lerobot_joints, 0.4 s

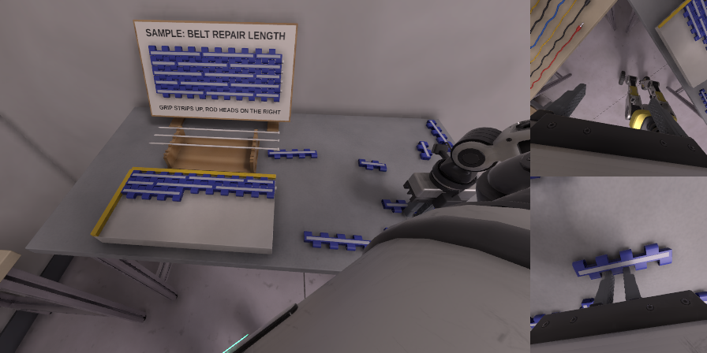R joints 49 117 -100 121 80 -41 40, 142 -494 14, -1 0 -100, -55 -84 0, 17. L joints -4 112 42 123 -50 105 -132, 270 300 371, 0 0 -100, 0 -100 0, 110. Torso joints 466. Base. Head -32 51. Camera 105 -40 483, 54 -33 -78, -53 -85 0
{"right_j1.pos": 49.1, "right_j2.pos": 117.3, "right_j3.pos": -100.4, "right_j4.pos": 121.2, "right_j5.pos": 80.0, "right_j6.pos": -40.8, "right_j7.pos": 40.1, "right_grip.pos": 15, "left_j1.pos": -4.4, "left_j2.pos": 112.0, "left_j3.pos": 41.6, "left_j4.pos": 123.2, "left_j5.pos": -50.2, "left_j6.pos": 105.2, "left_j7.pos": -132.1, "left_grip.pos": 100, "t1.pos": 465.5, "forward.pos": 0.0, "left.pos": 0.0, "turn_left.pos": 0.0, "pan.pos": -31.7, "tilt.pos": 50.9}

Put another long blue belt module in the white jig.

{"right_j1.pos": 51.3, "right_j2.pos": 121.2, "right_j3.pos": -88.3, "right_j4.pos": 128.5, "right_j5.pos": 85.2, "right_j6.pos": -53.3, "right_j7.pos": 42.9, "right_grip.pos": 0, "left_j1.pos": -4.4, "left_j2.pos": 112.1, "left_j3.pos": 41.6, "left_j4.pos": 123.2, "left_j5.pos": -50.2, "left_j6.pos": 105.1, "left_j7.pos": -132.1, "left_grip.pos": 100, "t1.pos": 465.8, "forward.pos": 0.0, "left.pos": 0.0, "turn_left.pos": 0.0, "pan.pos": -31.6, "tilt.pos": 50.9}
